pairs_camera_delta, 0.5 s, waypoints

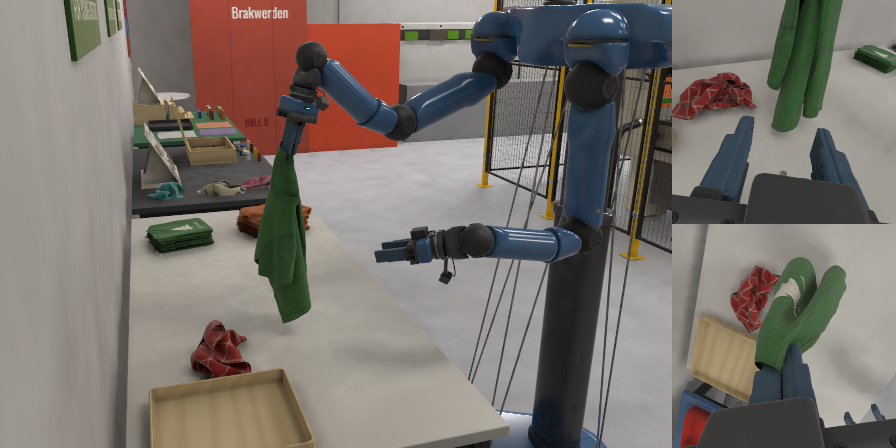R -115 -184 1542, -26 94 23, 65 -1 76, 6. L 115 67 1505, -91 13 39, 34 -29 89, 50. Base. Camera 800, 0 -95 -31

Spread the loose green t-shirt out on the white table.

R: position x=+0 y=+0 z=+0 rotation rx=-0.3 ry=-0.1 rz=+0.6 grip=-6 | L: rotation rx=+0.0 ry=-0.1 rz=+0.0 | base forward=+0 left=+0 turn_left=+0.0
